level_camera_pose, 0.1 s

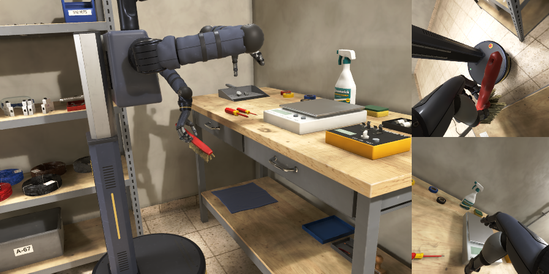R 174 129 1411, 34 94 1, 94 -34 3, 96, tips 15 -12 123, 21 106 124, 4 106 125, -13 107 122, -28 104 102. L -101 465 1548, 54 84 -9, 77 -45 45, 30, tips 15 -24 124, 22 -69 126, 5 -68 125, -12 -58 120, -28 -64 109. Camera 1254, -2 29 96, 100 6 0
R544532603534594501594466503096t500500500i500500500m500500500r500500500l500500500 L475616637554584491577455545030t500500500i500500500m500500500r500500500l500500500

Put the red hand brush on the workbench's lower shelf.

R543532603 L475618637554584491577455545015t504460483i498528489m500515494
